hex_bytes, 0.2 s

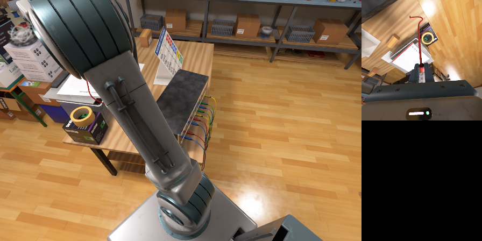R -395 285 563, -27 94 22, -66 -1 -76, 13. Base. Head -44 52. Camera 1614, 0 79 62, 100 0 0

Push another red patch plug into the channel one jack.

7DA7C958A9097FBACBFFF800800800800800
